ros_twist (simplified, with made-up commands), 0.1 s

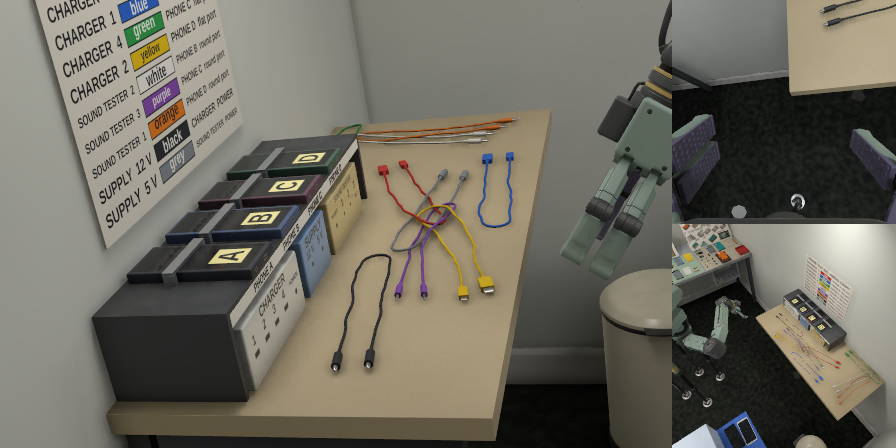R 470 373 970, 20 53 -82, 73 -64 -23, 120. Base. Camera -186 855 1360, 87 -32 -38, -41 -90 -17

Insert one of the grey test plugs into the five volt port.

twist: {linear: {x: -0.040, y: -0.115, z: -0.038}, angular: {x: -0.74, y: 0.27, z: -0.11}}
gripper: {position: 0.120}
cmd_vel: {linear: {x: 0.000, y: 0.000}, angular: {z: 0.00}}
